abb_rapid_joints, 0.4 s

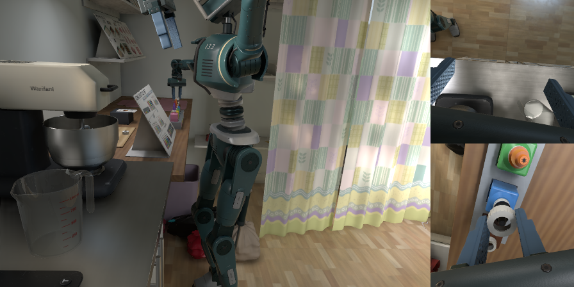R joints 103 127 -103 76 -97 86 -153, 63 -728 1000, 0 0 -100, 97 23 0, 32. L joints -13 141 5 77 -48 106 -30, 363 484 1326, -29 13 -95, 42 91 0, 110. Torso joints 500. Base. Camera 531 1241 1321, -34 -89 -30, -94 34 5
T_ROB_R: MoveAbsJ [102.8,127.1,-102.9,76.3,-96.7,85.7,-152.7], vmax, fine, tool0;
T_ROB_R: g_MoveTo 32.2;
T_ROB_L: MoveAbsJ [-13.2,141.2,5.2,77.0,-48.1,106.2,-30.3], vmax, fine, tool0;
T_ROB_L: g_MoveTo 110.0;
Set_torso [500.1];
Set_base [0.0,0.0,0.0];

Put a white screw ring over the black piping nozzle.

T_ROB_R: MoveAbsJ [105.4,126.9,-107.4,74.9,-97.3,82.9,-153.3], vmax, fine, tool0;
T_ROB_R: g_MoveTo 21.6;
T_ROB_L: MoveAbsJ [-13.2,141.3,5.2,76.7,-48.0,106.4,-30.4], vmax, fine, tool0;
Set_torso [498.3];
Set_base [0.0,-0.1,0.0];
